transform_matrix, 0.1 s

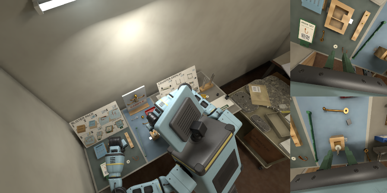R 438 54 146, 1 0 -100, -20 -98 0, 38. L 483 359 192, 1 1 -100, -14 -99 -1, 24. Base. Camera 33 381 1394, 46 -34 -82, -70 -70 -11
right matrix: 0.980 -0.199 0.014 0.438 -0.199 -0.980 0.000 0.054 0.014 -0.003 -1.000 0.146; gripper: 0.038
left matrix: 0.990 -0.139 0.007 0.483 -0.139 -0.990 0.011 0.359 0.005 -0.012 -1.000 0.192; gripper: 0.024
base: 0.000 0.000 0.000

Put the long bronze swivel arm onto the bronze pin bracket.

right matrix: 0.995 0.096 0.001 0.475 0.096 -0.995 0.002 0.025 0.002 -0.002 -1.000 0.119
left matrix: 0.990 -0.139 0.006 0.484 -0.139 -0.990 0.012 0.359 0.004 -0.012 -1.000 0.191
